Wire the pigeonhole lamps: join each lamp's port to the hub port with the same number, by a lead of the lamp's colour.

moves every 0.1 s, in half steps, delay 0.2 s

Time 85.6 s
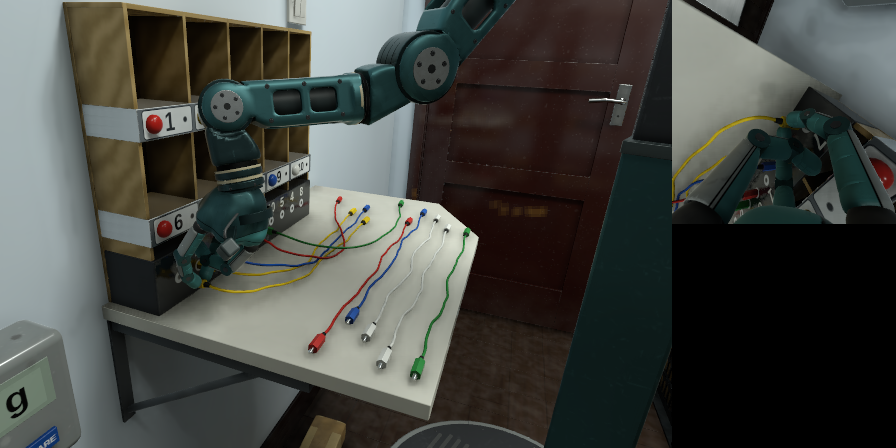C521 R456576392457590509417457536019t500529606i511506650m489506650e527502412

R487498506
R489498505
hold
hold
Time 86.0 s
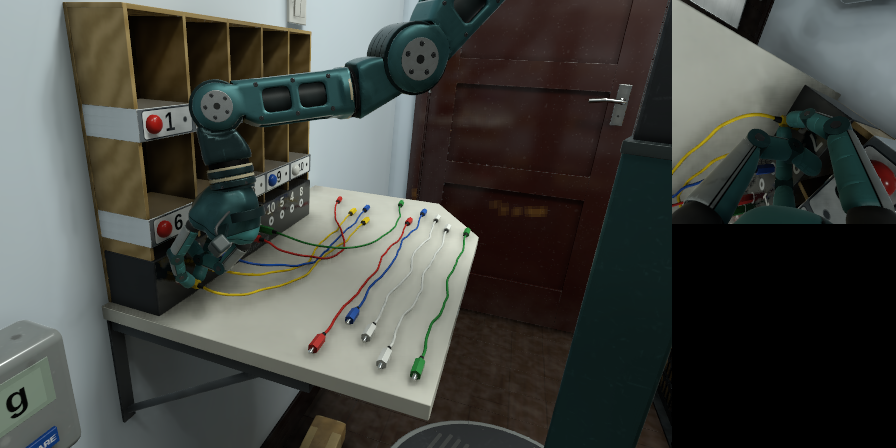C521 R453577392458591508417458536019t500529606i511506650m490506650e524499413

hold
R494498501
hold
hold
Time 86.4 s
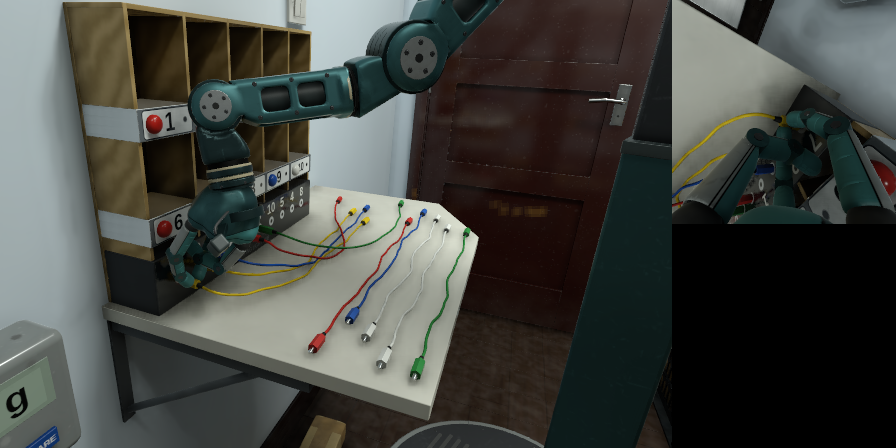C521 R453577393458591508417458536019t500529606i511506650m490506650e523499413

hold
hold
hold
hold
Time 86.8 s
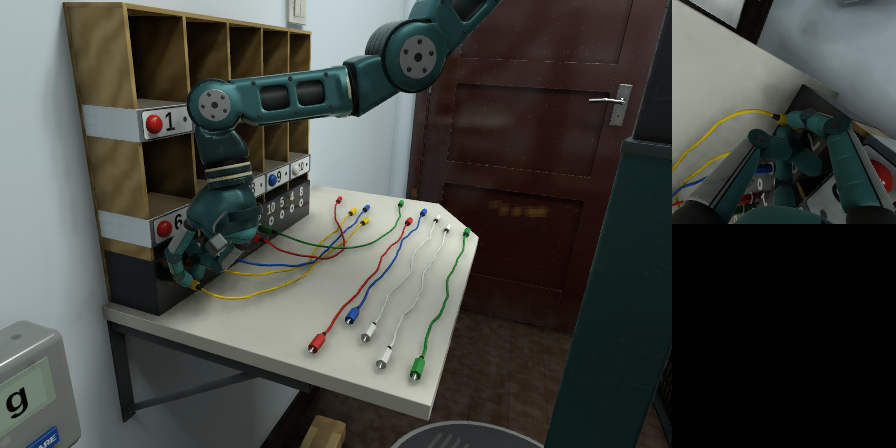C521 R453576393458590508417458536019t500529606i511506650m490506650e523499412

hold
hold
hold
hold
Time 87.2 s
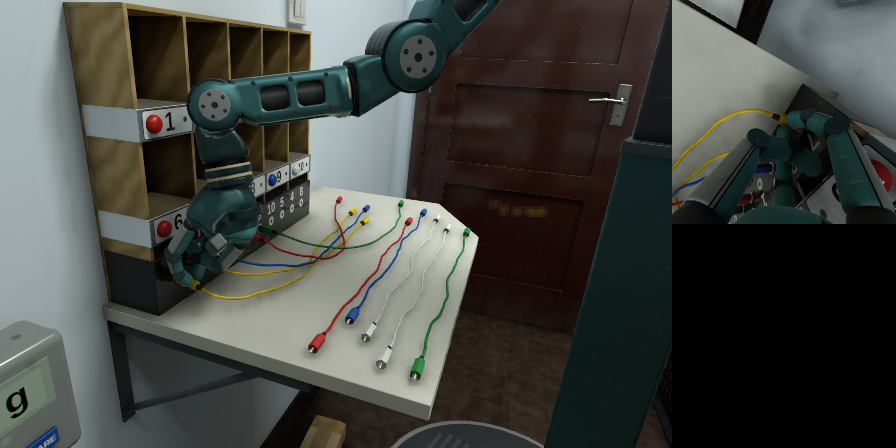C521 R453576393458590508417458536019t500529606i511506650m490506650e523499413

R504500500
R511502495
R521502492
R529502489
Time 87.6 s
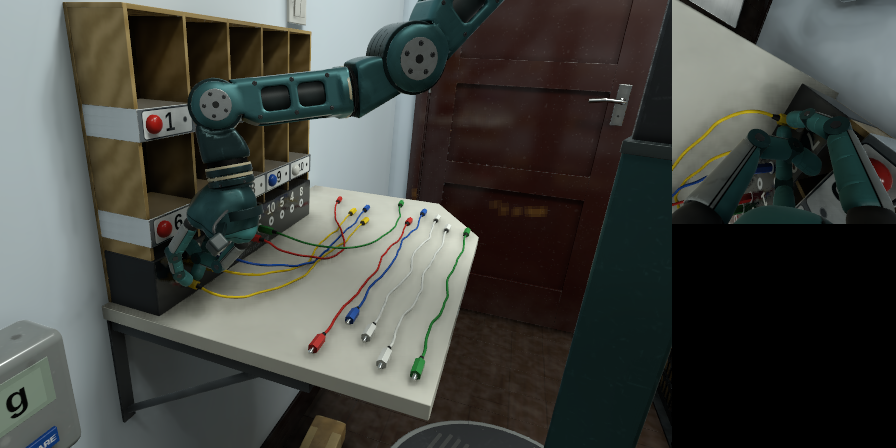C521 R453576393457590508417457536019t500529606i511506650m490506650e523499413

R529502489
R527502490
hold
hold
